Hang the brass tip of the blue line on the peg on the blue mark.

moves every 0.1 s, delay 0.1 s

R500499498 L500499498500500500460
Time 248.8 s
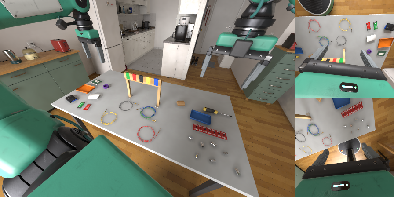C540 R561542323499600499581500441110e615503250 L433546382500600500419500559110e376506309

L502502498500501500460
L505508499501502499460
L511518501502503498460
L517529502502505496464
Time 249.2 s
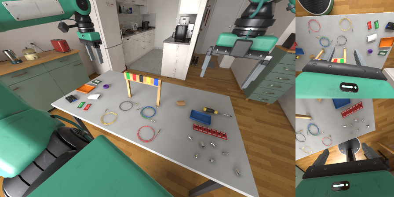C540 R561542323499600499581500441110e615503250 L435549382501600501421500561053e376507309

L523538503503507495500
L528545504504508495500e497522518
L531548504504509495500e499522520
L532548504504509494500e501524522
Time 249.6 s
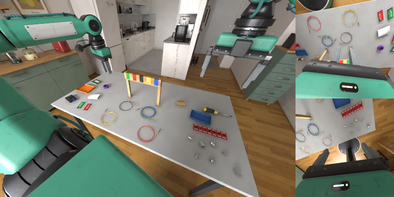C540 R561542323500600499581500441110e616503250 L445567384508600504428503569028e374515315

L532548504504508494500
L532547504505508495500
L532547504505509495500
L531548504505509495500
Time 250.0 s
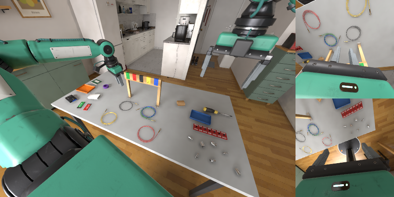C540 R561542323500600499581500441110e615503250 L459588386517598509438504578028e375525324

L530549504506508494500e511518522
L529549504506508494500e513512521
L527549504506508495500e517506522
L525551505505507496500e524501525
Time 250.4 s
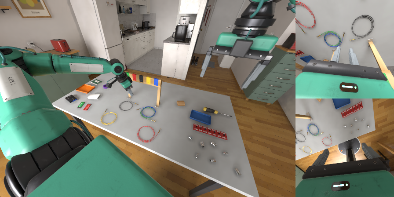C540 R561542323500600499581500441110e615503250 L472611388526596513448502586028e379533334

L521550505504505497500e528498526
L516547504503504498500e529499525
L512541503
L507533502
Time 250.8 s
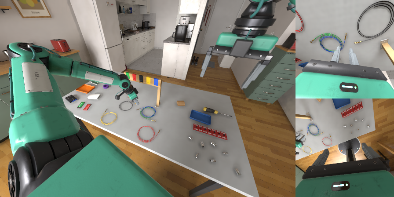C540 R560542323500600499581500441110e615502249 L480632390530594515455500589028e390532344

R500499498 L504523501
L502514501
L500507500
hold
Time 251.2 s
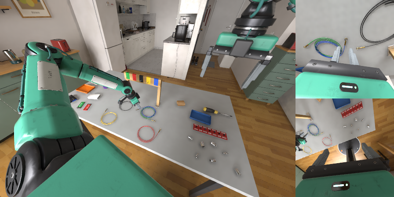C540 R560542323500600499581500441110e615502249 L482642391530594515455500589028e398533350

hold
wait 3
L500497498
hold
hold
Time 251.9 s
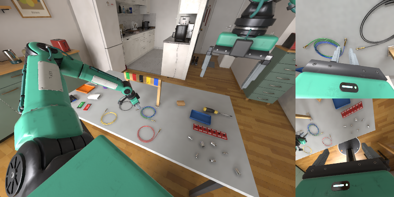C540 R560542323499600499581500441110e615502249 L482642391530594515455500589028e398533350

L500499498500500500485
L501500499
L502502499
L502503499501499500500
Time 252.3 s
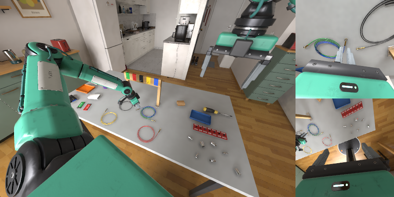C540 R560542323500600499581500441110e615502250 L482642391530594515455500589013e398533350

L502503499
L502503499500499500500
L502503500500499500500
L501503500
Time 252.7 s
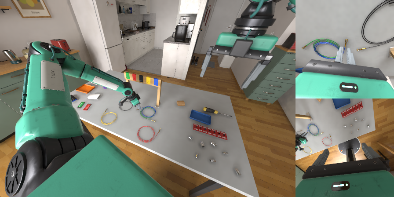C540 R560542323500600499581500441110e615502249 L483644391530594516454500589013e400533352

L501503499
L501503498
L501503499
L501503499
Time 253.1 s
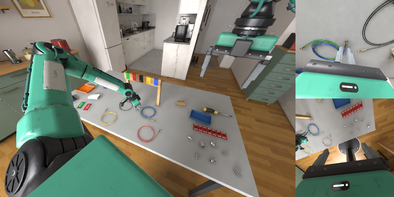C540 R560542323500600499581500441110e615502249 L483646391530594516453500588013e401534353

L500503498
L500502498
L500501499
L500501499
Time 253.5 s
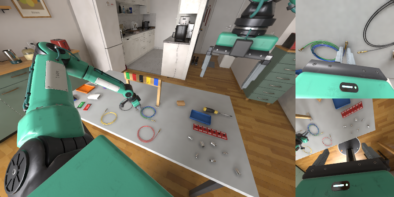C540 R560542323500600499581500441110e615502249 L483648391530594516453500588013e402534353

L500502499
L500502499
L500499499
hold
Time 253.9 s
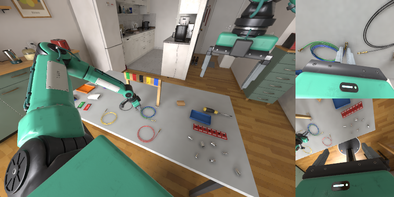C540 R560542323500600499581500441110e615502250 L483649392530594516453500588012e403534354

hold
hold
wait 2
L500499498500500500487
hold
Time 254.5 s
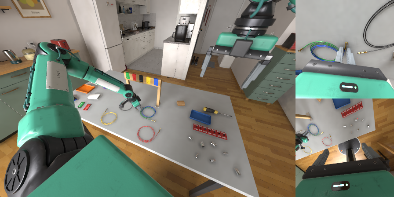C540 R560542323499600499581500441110e615502250 L483649392530594516453500588013e403534354

hold
hold
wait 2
L500495498
L500489498501499500500
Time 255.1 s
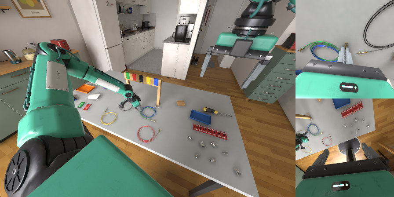C540 R560542323499600499581500441110e615502250 L483649391530594516453500588003e403534354

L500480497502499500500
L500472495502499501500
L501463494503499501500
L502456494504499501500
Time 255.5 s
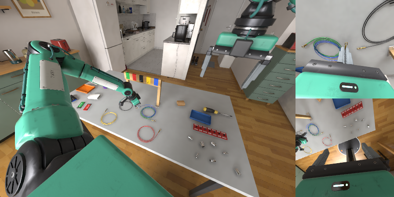C540 R560542323499600499581500441110e615502249 L483641390530594518452498588003e399532350

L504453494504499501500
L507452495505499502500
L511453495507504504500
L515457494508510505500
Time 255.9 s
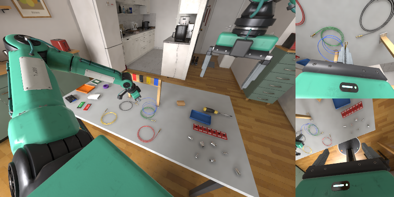C540 R560542323499600499581500441110e615503250 L485621389528593525451491587003e393525344

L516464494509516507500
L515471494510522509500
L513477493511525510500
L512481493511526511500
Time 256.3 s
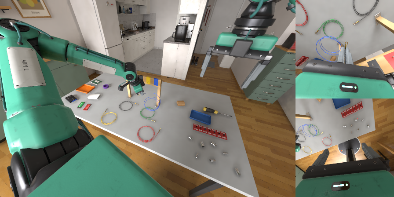C540 R560542323499600499581500441110e615503250 L491606387525592531474475593003e397515341

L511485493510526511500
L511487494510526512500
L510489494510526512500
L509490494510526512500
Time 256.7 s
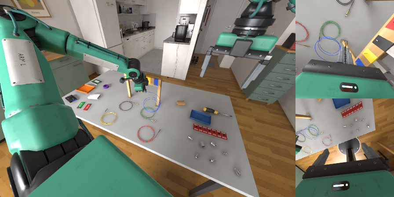C540 R560542323500600499581500441110e615502250 L496599384523590536517459590003e402508340

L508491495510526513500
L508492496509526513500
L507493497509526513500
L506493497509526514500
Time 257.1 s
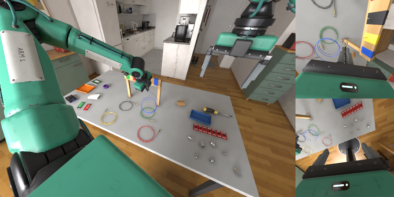C540 R560542323500600499581500441110e615502250 L500596383522589541558455568003e407503340

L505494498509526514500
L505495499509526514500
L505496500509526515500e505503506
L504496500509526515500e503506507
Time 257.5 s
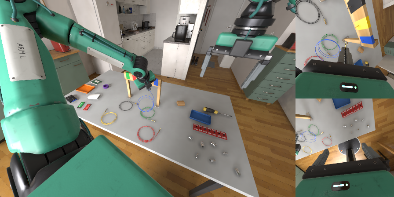C540 R560542323500600499581500441110e615502250 L502594382520587544587463533003e412498339

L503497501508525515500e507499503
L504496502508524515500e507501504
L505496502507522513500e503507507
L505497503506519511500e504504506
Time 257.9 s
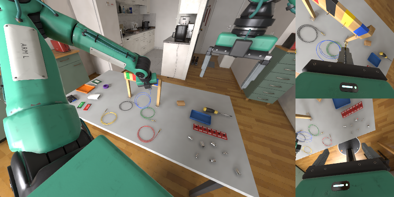C540 R560542323500600499581500441110e615502250 L504592383519586548598483493003e413500340

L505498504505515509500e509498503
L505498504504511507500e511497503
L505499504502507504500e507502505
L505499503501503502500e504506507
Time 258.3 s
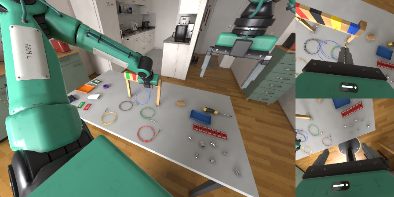C540 R560542323500600499581500441110e615502250 L506592386518585550595498469003e415500342

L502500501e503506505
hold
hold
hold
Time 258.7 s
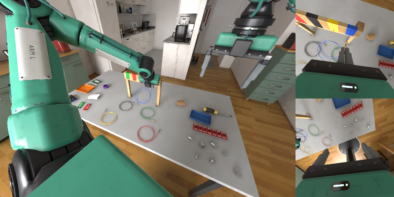C540 R560542323500600499581500441110e615502250 L507592387518585550594500466003e416501343

hold
hold
hold
L505505503
L509510506
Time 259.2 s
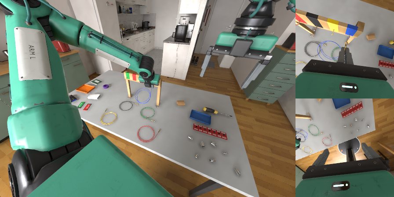C540 R560542323499600499581500441110e615502250 L507592387518585550594500466003e416501343

L508510506e512508511
L505507504e505511510
L503504503e501512509
L502502502e500511508
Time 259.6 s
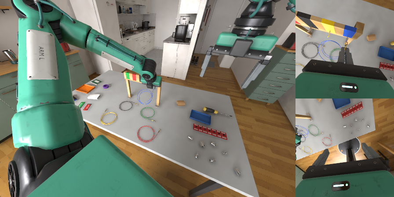C540 R560542323499600499581500441110e615502250 L510597390518585550594500466003e419504347

L501502502
L502502502
L502503502
L502503502
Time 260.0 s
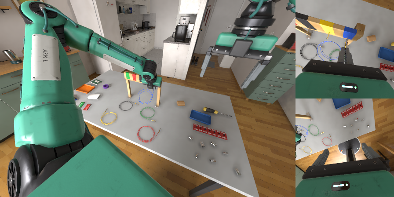C540 R560542323500600499581500441110e615502250 L511598391518585550594500466003e420507349

L502502502
L501500502
L501500502
L501500502
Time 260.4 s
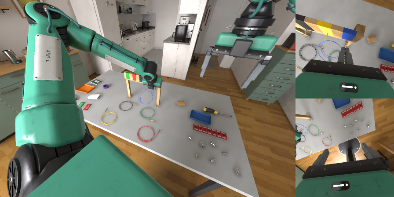C540 R560542323500600499581500441110e615502250 L512600393518585550594500466003e421508350

hold
hold
hold
L500499499500500500519
hold
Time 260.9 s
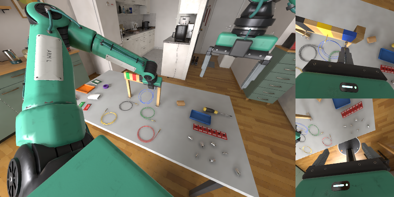C540 R560542323499600499581500441110e615502250 L512600394518585550594500466003e421508350

hold
L501499498
hold
L499499495
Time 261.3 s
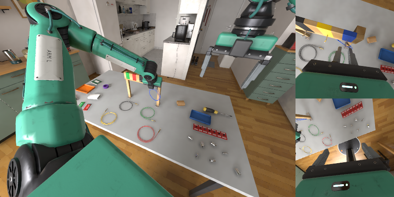C540 R560542323500600499581500441110e615502250 L512600394518585550594500466022e421508350

L496499490500500500540
L492494482500500500540
L490486474500500500540
L488481468500500500540
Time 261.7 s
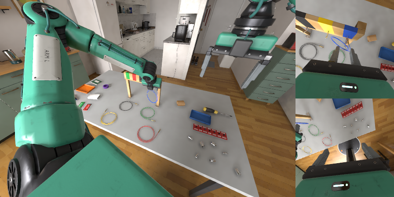C540 R560542323499600499581500441110e615502249 L510599390518585550594500466045e419507349

L486478464500500500540e479495486
L487479466500500500526e480496487
L489483471e485496488
L492488479e491496491
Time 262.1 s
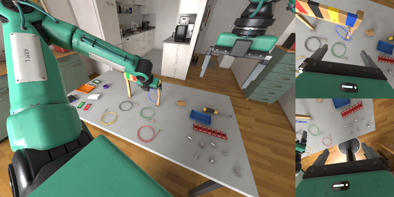C540 R560542323499600499581500441110e615503250 L504591376519584550594499466110e410505343

L495492487e496498495
L498495493e499499498
Le502500500
hold
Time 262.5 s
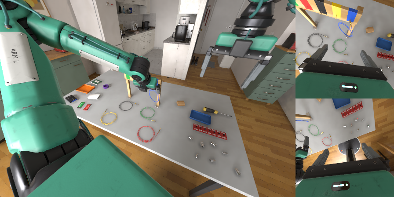C540 R560542323499600499581500441110e615503250 L502587370518585550594500466110e406504339

hold
hold
hold
hold
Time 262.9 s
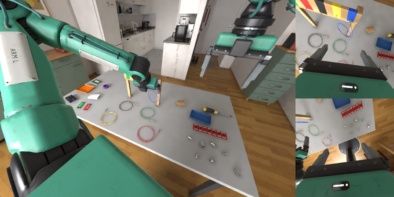C540 R560542323499600499581500441110e615502250 L502587370518585550594500466110e406503339

hold
hold
hold
hold
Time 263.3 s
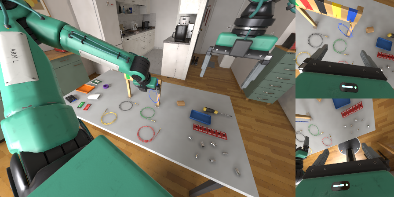C540 R560542323500600499581500441110e615502250 L502587370518585550594500466110e406503339

hold
hold
hold
hold
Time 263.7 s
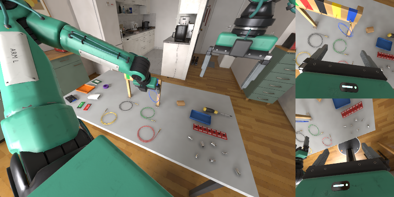C540 R560542323500600499581500441110e615502250 L502587370518585550594500466110e406503339

hold
hold
hold
hold
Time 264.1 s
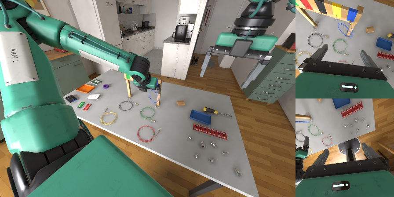C540 R560542323499600499581500441110e615502250 L502587370518585550594500466110e406503339

hold
hold
hold
hold
hold
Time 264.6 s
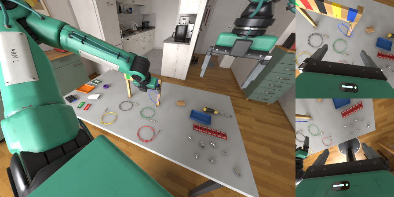C540 R560542323499600499581500441110e615502250 L502587370518585550594500466110e406503339

hold
hold
hold
hold
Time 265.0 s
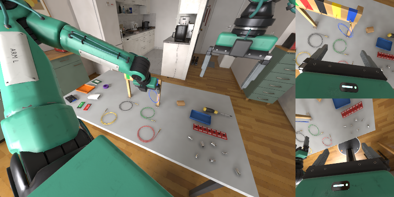C540 R560542323499600499581500441110e615502250 L502587370518585550594500466110e406503339

hold
hold
hold
hold
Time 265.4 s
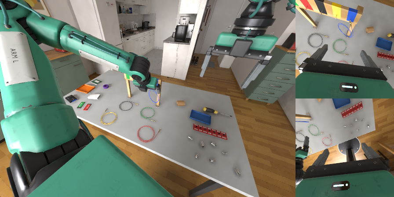C540 R560542323499600499581500441110e615502250 L502587370518585550594500466110e406503339

done
